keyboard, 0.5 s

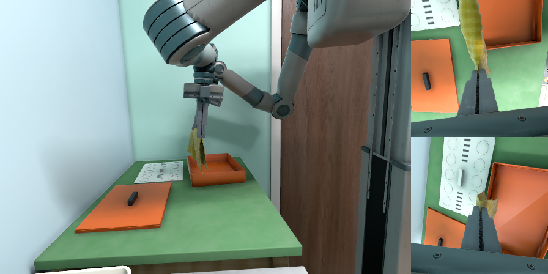R -49 120 996, -39 92 -6, 91 40 13, 2. L -21 117 784, -10 99 -2, 99 10 14, 2. Base. Camera 313, -1 16 99, 100 4 0

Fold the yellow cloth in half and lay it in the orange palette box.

R> a4 w45 e1 j1 x2 L> a7 f1 w44 e1 x2
